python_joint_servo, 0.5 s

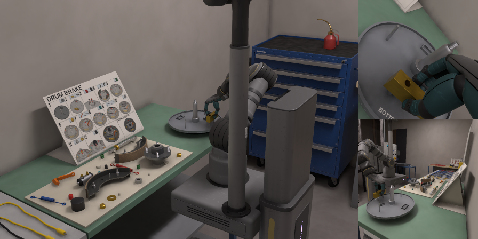R joints 101 52 56 84 -10 44 -61, 372 -402 934, 0 1 -100, 100 5 0, 14, tips 13 25 104, 20 51 106, 5 51 105. Torso joints 547. Base. Camera -600 1172 1689, 55 -74 -38, -81 -58 -3
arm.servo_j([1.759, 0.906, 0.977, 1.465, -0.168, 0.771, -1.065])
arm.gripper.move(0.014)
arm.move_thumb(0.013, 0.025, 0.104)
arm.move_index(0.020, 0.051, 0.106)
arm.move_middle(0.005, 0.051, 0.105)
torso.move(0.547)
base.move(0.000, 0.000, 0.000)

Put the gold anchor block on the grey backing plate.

arm.servo_j([1.730, 0.955, 0.948, 1.458, -0.186, 0.738, -1.077])
arm.gripper.move(0.000)
arm.move_thumb(0.015, 0.036, 0.101)
arm.move_index(0.019, 0.044, 0.104)
arm.move_middle(0.005, 0.047, 0.103)
